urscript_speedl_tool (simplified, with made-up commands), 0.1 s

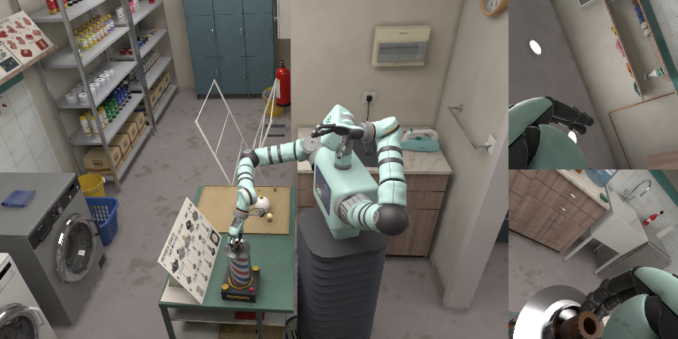R -137 1193 1187, 0 100 0, -62 0 -79, 20, tips 8 23 104, 21 55 105, 5 57 105. L 181 629 1015, -70 21 -68, 69 44 -57, 81, tips 13 10 103, 18 -89 104, 3 -90 105. Base. Camera 2340, -3 57 82, 100 6 0

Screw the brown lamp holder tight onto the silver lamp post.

right: speedl(in_tool([0.000, 0.000, 0.000, 0.05, -0.02, 1.78]), a=5)
right: rq_move(239)
right: set_thumb([0.000, 0.000, 0.000])
right: set_index([0.000, 0.000, 0.000])
right: set_middle([0.000, 0.000, 0.000])
left: speedl(in_tool([-0.001, 0.002, 0.004, 0.00, 0.00, 0.00]), a=5)
left: rq_move(0)
left: set_thumb([0.000, 0.000, 0.000])
left: set_index([0.000, 0.000, 0.000])
left: set_middle([0.000, 0.000, 0.000])
set_base([0.000, 0.000, 0.00])
